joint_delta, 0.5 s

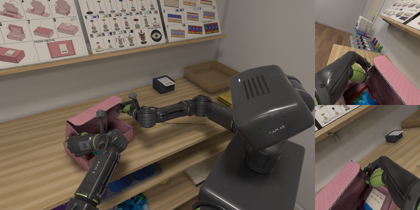R joints 72 28 -76 104 6 -95 156, 628 -115 907, 84 32 -44, 35 -94 0, 1, tips 14 40 124, 26 57 127, 6 54 125, -10 43 56, -22 42 51. L joints 66 26 -67 104 1 -96 149, 629 120 906, 84 -30 -45, -34 -94 0, 2, tips 16 -39 124, 25 -57 127, 7 -54 125, -10 -43 56, -22 -42 51. Torso joints 263. Base. Camera 27 387 1466, 49 -66 -57, -79 -61 2

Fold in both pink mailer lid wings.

R488498509500505513479499t502515495i494480493m500496499r500499500l500500500 L496499497501508508496498t500487495i496516494m499506497r500500500l500500500 B500500500
